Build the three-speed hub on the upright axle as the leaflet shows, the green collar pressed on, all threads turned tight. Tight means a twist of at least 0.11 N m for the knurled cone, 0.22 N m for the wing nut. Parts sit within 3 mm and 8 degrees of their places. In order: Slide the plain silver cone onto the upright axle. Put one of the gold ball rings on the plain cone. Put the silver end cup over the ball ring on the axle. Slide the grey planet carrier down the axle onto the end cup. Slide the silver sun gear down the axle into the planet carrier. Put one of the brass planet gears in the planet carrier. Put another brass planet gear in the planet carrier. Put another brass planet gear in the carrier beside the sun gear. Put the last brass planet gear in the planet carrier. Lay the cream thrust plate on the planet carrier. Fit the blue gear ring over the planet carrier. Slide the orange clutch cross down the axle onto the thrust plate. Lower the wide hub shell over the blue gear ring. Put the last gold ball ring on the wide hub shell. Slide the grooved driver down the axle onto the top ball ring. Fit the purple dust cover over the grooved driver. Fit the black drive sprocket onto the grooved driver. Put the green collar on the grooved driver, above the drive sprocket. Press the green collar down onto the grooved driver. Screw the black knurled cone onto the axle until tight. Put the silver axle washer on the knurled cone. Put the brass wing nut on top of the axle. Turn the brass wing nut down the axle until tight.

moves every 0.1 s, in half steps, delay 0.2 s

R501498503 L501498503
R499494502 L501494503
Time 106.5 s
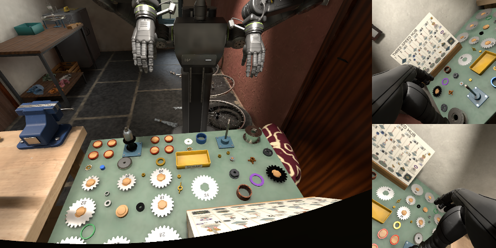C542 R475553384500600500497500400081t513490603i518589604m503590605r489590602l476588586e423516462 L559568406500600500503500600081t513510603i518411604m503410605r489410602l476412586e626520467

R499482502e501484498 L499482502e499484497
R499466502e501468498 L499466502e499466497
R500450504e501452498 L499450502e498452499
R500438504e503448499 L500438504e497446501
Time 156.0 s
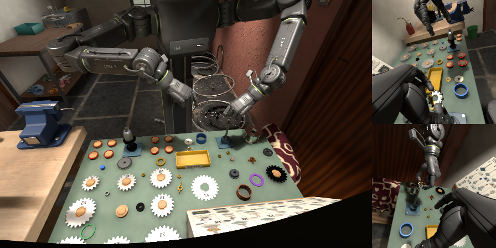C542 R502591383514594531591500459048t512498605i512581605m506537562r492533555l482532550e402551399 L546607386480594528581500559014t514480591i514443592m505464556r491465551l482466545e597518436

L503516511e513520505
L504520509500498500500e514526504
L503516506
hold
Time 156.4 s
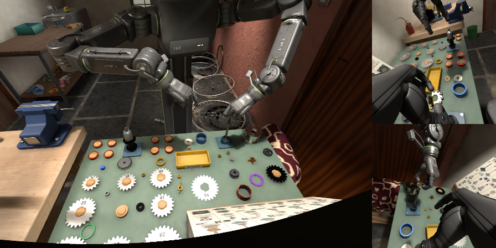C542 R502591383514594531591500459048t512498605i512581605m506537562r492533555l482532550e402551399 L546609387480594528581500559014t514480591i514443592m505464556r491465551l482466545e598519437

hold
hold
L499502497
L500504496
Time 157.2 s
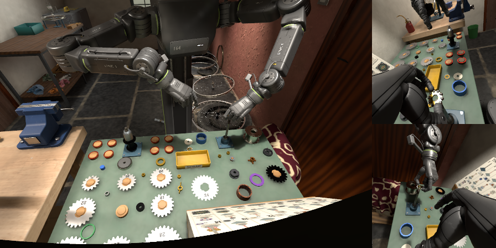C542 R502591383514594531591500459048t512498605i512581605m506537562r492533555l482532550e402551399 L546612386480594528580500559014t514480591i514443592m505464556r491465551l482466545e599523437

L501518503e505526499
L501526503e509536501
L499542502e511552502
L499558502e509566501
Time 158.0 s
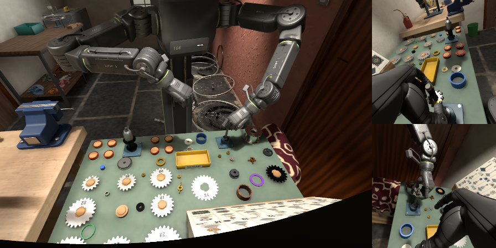C542 R502591383514594531591500459048t512498605i512581605m506537562r492533555l482532550e402551399 L546626386480594528580500559014t514481591i514443591m505464556r491465551l482466545e602536437

L499562502t499498499e486552496
L499544502r500500499e488536497
L499522502m500499499
L499510502m500499500
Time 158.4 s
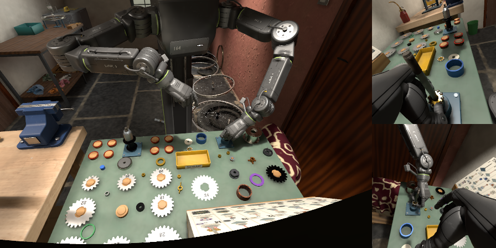C542 R502591383514594531591500459048t512498605i512581605m506537562r492533555l482532550e402551399 L547640386480594528580500560014t514481591i514443591m505464556r491465551l482466545e600550436

Lt498498499
Li501503499
Lt498497499i501504499m500500499
Lr500499499l501499499
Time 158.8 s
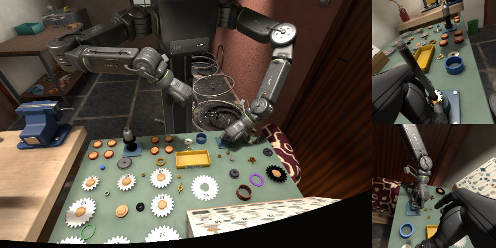C542 R502591383514594531591500459048t512498605i512581605m506537562r492533555l482532550e402551399 L547641386480594527580500560015t515480590i514443591m505463556r491465550l482466545e599551436

Lt499498499i500502499r500500499
Lt499500500i499500500m500500501r500501500l500500501
Lt500501500i500499500r500501501l500501501
Lt499502500i500498500
Lt499503500i500498500
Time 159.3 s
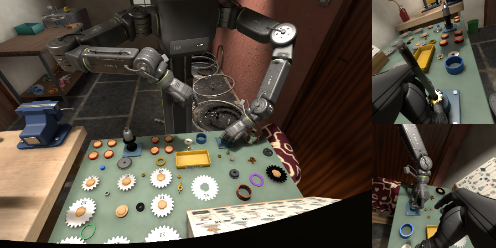C542 R502591383514594531591500459048t512498605i512581605m506537562r492533555l482532550e402551399 L547641386480594527580500560015t515480590i514443591m505463556r491465549l482466545e599551436

Lt499504500i500497500
Lt498506501i499494500m500500502r500500502l500500501
Lm500501504r500500503l500500502
Lt499501500i499496500m500501504l500500503
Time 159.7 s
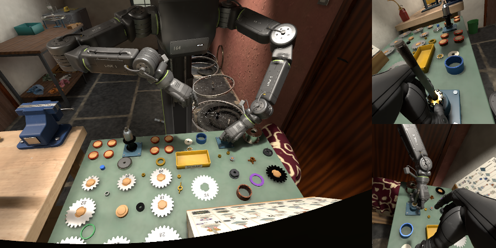C542 R502591383514594531591500459048t512498605i512581605m506537562r492533555l482532550e402551399 L546641386480594528580500560020t514484590i514440591m505463557r491466550l482467545e599551436

Lm500500503
L502492501m500500502r500500502
L503480499l501500501
L505458496m500500501
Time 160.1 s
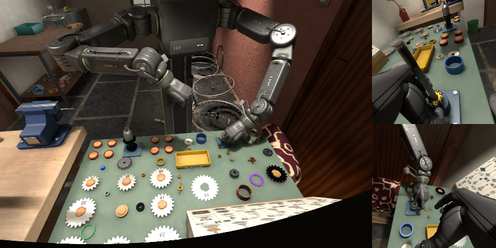C542 R502591383514594531591500459048t512498605i512581605m506537562r492533555l482532550e402551399 L546641386480594527580500560025t513487590i513435591m505463561r491466553l481467548e599551436

L509434492r500500501
L509410492l500500501
L507392495
L503380499
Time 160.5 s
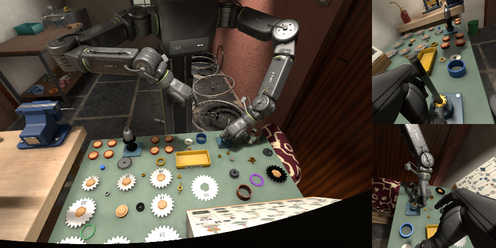C542 R502591383514594531591500459048t512498605i512581605m506537562r492533555l482532550e402551399 L547633385480594527580500560025t513486590i513435591m505463562r491466555l482467549e601543436

L499374506e520420525
L495374509
L494376510
L493390512
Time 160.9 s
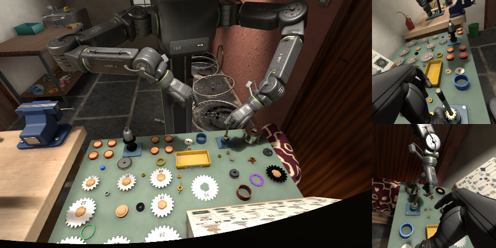C542 R502591383514594531591500459048t512498605i512581605m506537562r492533555l482532550e402551399 L548613384480594527580500560025t513486590i513435591m505463562r491466555l482467550e604528440

L493410512
L495438509
L497466505
hold
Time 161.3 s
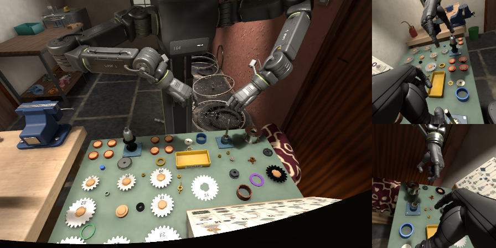C542 R502591383514594531591500459048t512498605i512581605m506537562r492533555l482532550e402551399 L547596386480594527580500560025t513486590i513435591m505463562r491466555l482467550e605519443

L501496503
hold
hold
L499498502497500501500
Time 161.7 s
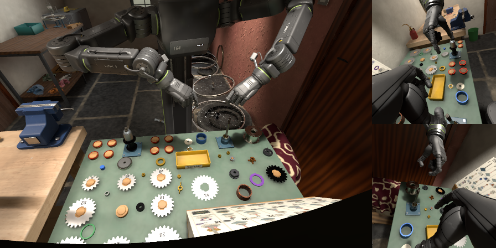C542 R502591383514594531591500459048t512498605i512581605m506537562r492533555l482532550e402551399 L546592386480594528580500560025t513486590i513435591m505463562r491466555l482467550e605516444

L493494492493498505500
L484482477485496514500e505516499
L473468454473492523500e506524497
L467454430459486532500e508528498
L471438407448478534500e510534499
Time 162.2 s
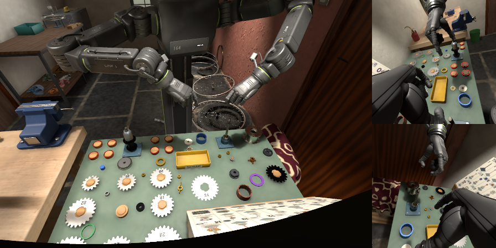C542 R502591383514594531591500459048t512498605i512581605m506537562r492533555l482532550e402551399 L544590383475594522579507560025t513486590i513435591m505463562r491466555l482467550e606518445

L486426388439466534500e513544501
L515420375436450527500e516548505
L553426369441436519500e518554508
L593444376455424506500e517556507
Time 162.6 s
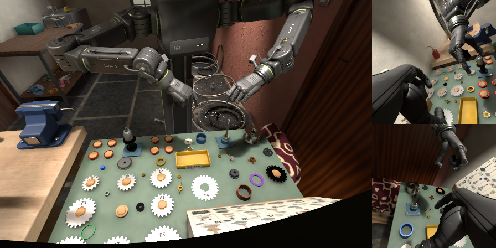C542 R502591383514594531591500459048t512498605i512581605m506537562r492533555l482532550e402551399 L539581368458590494569537563025t513486590i513435591m505463562r491466555l482467550e607522444

L630474395475418495500e517558510
L654510425500420484500e519562515
L656548466526430476500e515558513
L640576510551450476500e514554515
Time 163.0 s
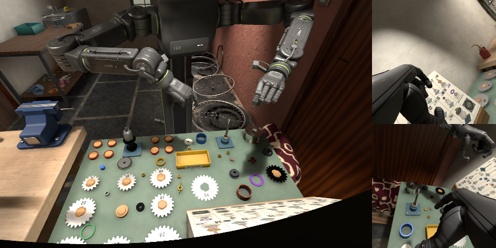C542 R502591383514594531591500459048t512498605i512581605m506537562r492533555l482532550e402551399 L555570343467580450534560573025t513486590i513435591m505463562r491466555l482467550e611532446

L608588544564474482500e511550513
L572584572570498492500e509542512
L535572587567518504500e508532514
L508550590559532514500e505530512
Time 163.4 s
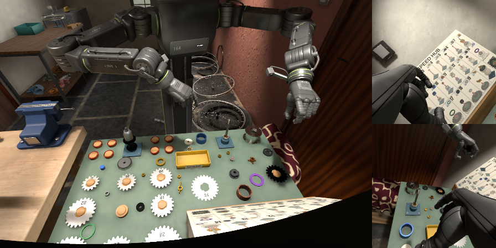C542 R502591383514594531591500459048t512498605i512581605m506537562r492533555l482532550e402551399 L579583344491595469517533593025t513486590i513435591m505463562r491466555l482467550e614541450

L488528585548540521500e502528508
L479510576534542525500e501524505
L477498563524540526500e501514503
L481492549515534522500
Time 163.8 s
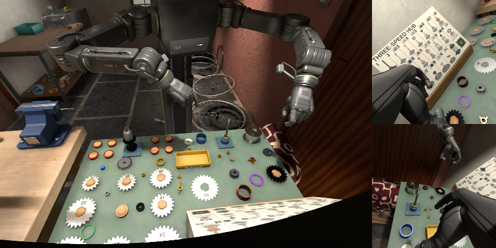C542 R502591383514594531591500459048t512498605i512581605m506537562r492533555l482532550e402551399 L581592360482598504533502594025t513486590i513435591m505463562r491466555l482467550e615546452

L485490533508524518500
L492492518
hold
L500498504502502501500
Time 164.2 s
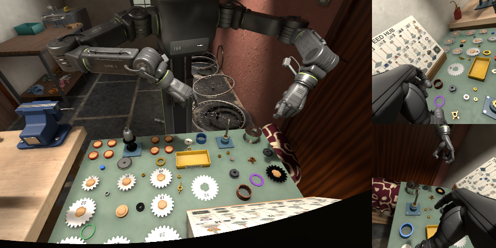C542 R502591383514594531591500459048t512498605i512581605m506537562r492533555l482532550e402551399 L578591368472594517550500586025t513486590i513435591m505463562r491466555l482467550e615547453

hold
hold
hold
hold
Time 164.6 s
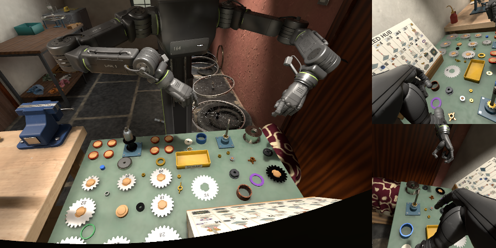C542 R502591383514594531591500459048t512498605i512581605m506537562r492533555l482532550e402551399 L578591368471594518552500586025t513486590i513435591m505463562r491466555l482467550e615547453

hold
L496500502
hold
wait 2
R497500501
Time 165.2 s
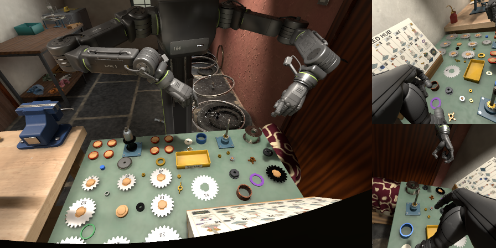C542 R502591383514594531591500459048t512498605i512581605m506537562r492533555l482532550e402551399 L577591368471594518552500586025t513486590i513435591m505463562r491466555l482467550e615547453

R483510493
R465522484
R441536470
R421548461
R409556454
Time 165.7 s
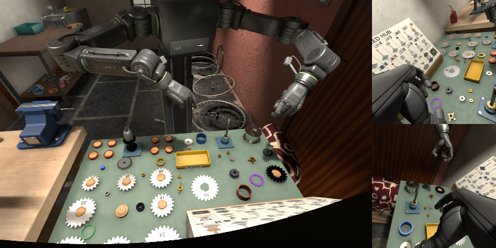C542 R498593381514594531591500459048t512498605i512581605m506537562r492533555l482532550e399551402 L577591368471594518552500586025t513486590i513435591m505463562r491466555l482467550e615547453

R403562453
R403564453
R402564455 L501498503
R402562455499498502500
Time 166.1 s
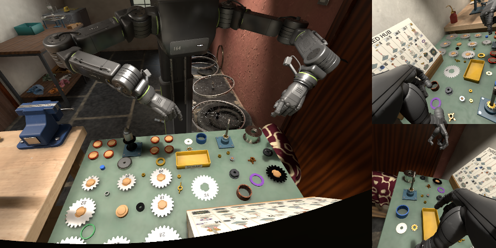C542 R485602374514594531591500459048t512498605i512581605m506537562r492533555l482532550e394551407 L577591368471594518552500586025t513486590i513435591m505463562r491466555l482467550e615547453

R399562455
R401562456
R401564456
R401566456
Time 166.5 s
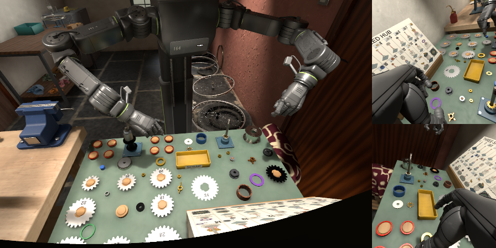C542 R467613366514594532591500459048t512498605i512581605m506537562r492533555l482532550e391551412 L577591368471594518552500586025t513486590i513435591m505463562r491466555l482467550e615547453

R402566457
R406564459e519526483
R413562463499498502500
R431556472
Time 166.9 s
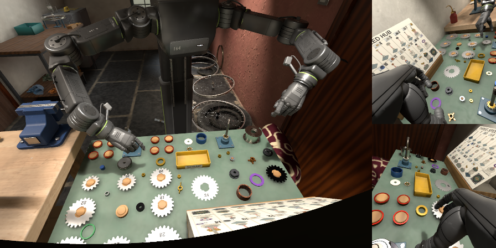C542 R448626357514594532591500459048t512498605i512581605m506537562r492533555l482532550e392555412 L577591368471594518552500586025t513486590i513435591m505463562r491466555l482467550e615547453

R450546483
R473528494
hold
hold
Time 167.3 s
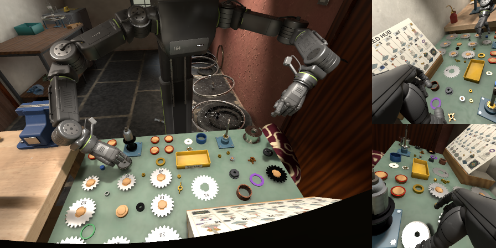C542 R436635353514594532592500460048t512498605i512581605m506537562r492533555l482532550e395559409 L577591368471594518551500586025t513486590i513435591m505463562r491466555l482467550e615547453

hold
hold
hold
R502498501
R502496501
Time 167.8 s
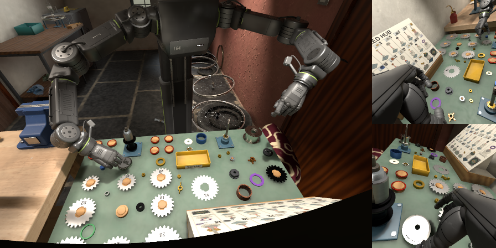C542 R435637352513594531592500460048t512498605i512581605m506537562r492533555l482532550e395560409 L577591368471594518552500586025t513486590i513435591m505463562r491466555l482467550e615547453

hold
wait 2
R504518509
R505538515
R508548518
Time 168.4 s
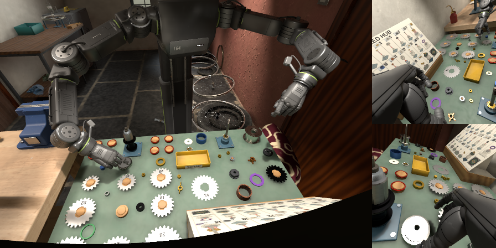C542 R435637353513594531592500460048t512498605i512581605m506537562r492533555l482532550e395560409 L577591368471594518552500586025t513486590i513435591m505463562r491466555l482467550e615547453

R508546518
R507538516
R505530515
R504518509
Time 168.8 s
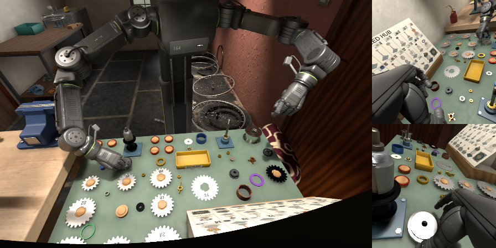C542 R436645355513594532592500460048t512498605i512581605m506537562r492533555l482532550e397563409 L577591368471594518552500586025t513486590i513435591m505463562r491466555l482467550e615547453

R501508505
hold
Rt500502500i500496500
Rt500504500i500494500
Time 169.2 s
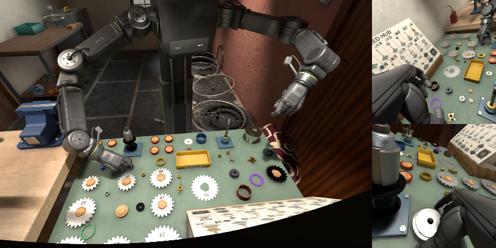C542 R437648356513594532592500460048t512498605i512581605m506537562r492533555l482532550e398566409 L577591368471594518552500586025t513486590i513435591m505463562r491466555l482467550e615547453

Ri500494500
Rt500504500i500494500
Rt500504500i500494500
Rt500504500i500494500
Ri501500500
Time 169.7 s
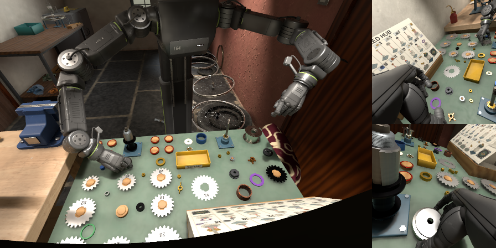C542 R437648356513594531592500460040t513502605i512573605m506537562r492533555l482532550e398566409 L577591368471594518552500586025t513486590i513435591m505463562r491466555l482467550e615547453

Rt500505500i501494500
Rt500511500i501488499m500500498r500501498l500501498
Rt500517499i501481498m500500497r500500497l501500498
Rt501516500l501500498
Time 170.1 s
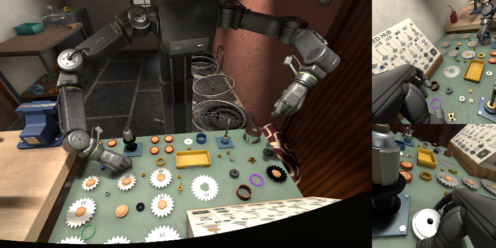C542 R437648356513594531592500460038t513504605i513571605m506537562r492534555l482533549e398566409 L577591368471594518552500586025t513486590i513435591m505463562r491466555l482467550e615547453

Rt501518499i502482498m500500497r500500498l501500498
Rr500500498l500500498
Rt501519499m500500497r500500498l500500498
hold
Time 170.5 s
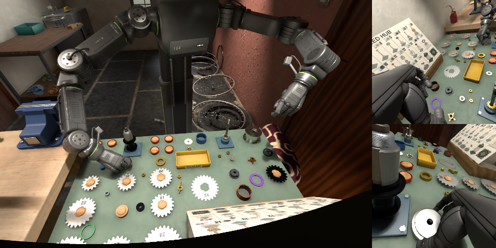C542 R437648356513594531592500460037t513504605i513570605m506537558r492534552l483533547e398566409 L577591368471594518552500586025t513486590i513435591m505463562r491466555l482467550e615547453

Rt501518499i501482498m500500497r500500498l500500498
hold
R501494503
R501486503m500501498r499501499l500501499
R505476503
R511468504
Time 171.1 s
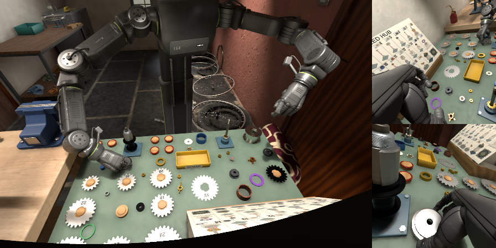C542 R437648356513594532592500460037t513504605i513570605m506537554r492533549l482533544e397565409 L577591368471594518552500586025t513486590i513435591m505463562r491466555l482467550e615547453

R531462511
R559456518r500501499l500501499
R590454524e494474494
R612454530
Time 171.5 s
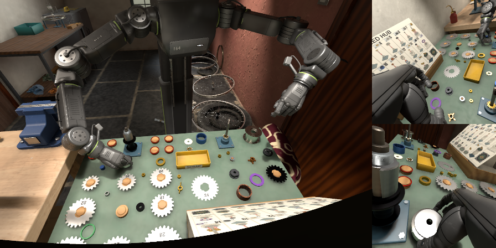C542 R440643357513594531592500460037t513504605i513570605m506538553r491534548l482534544e395562410 L577591368471594518552500586025t513486590i513435591m505463562r491466555l482467550e615547453

R623456534
R628458535
R630458536499500497500
R628456535t503519499r500501499
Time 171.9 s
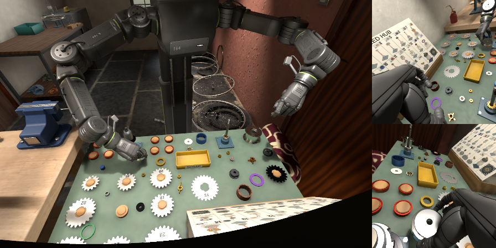C542 R459636361513594531592501460037t513504605i513570605m506538553r492535547l482535543e396559408 L577591368471594518552500586025t513486590i513435591m505463562r491466555l482467550e615547453

R629454537
R626452538e545502459
R626450538e551500456
R626448538e558500452
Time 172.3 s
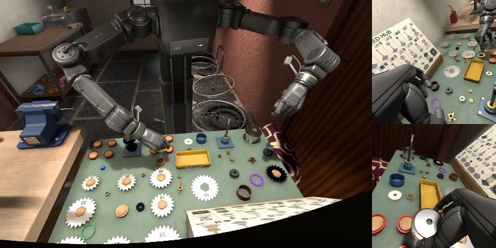C542 R481629367513594531592500460037t514504605i513570605m506538553r492536547l482535543e401560403 L577591368471594518552500586025t513486590i513435591m505463562r491466555l482467550e615547453

R623448539
R623446539
R622446541
R622444541
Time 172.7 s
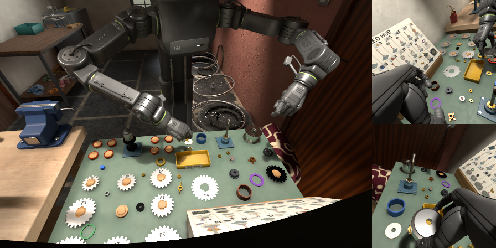C542 R503621373513594531592500460037t514504605i513570605m506538553r492536547l482535543e411560395 L577591368471594518552500586025t513486590i513435591m505463562r491466555l482467550e615547453

R622446541
R622448541e602498460
R619454539t500519499e606494464
R611464536
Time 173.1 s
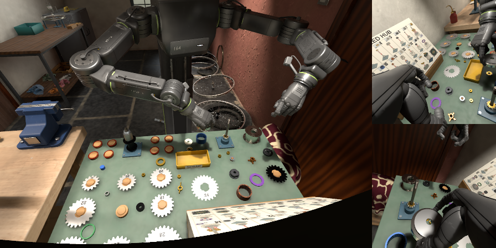C542 R525612379513594531592500460037t514504605i513570605m506538553r492536547l482535543e427561387 L577591368471594518552500586025t513486590i513435591m505463562r491466555l482467550e615547453

R592480533
R567500525
R539508516
R517508507
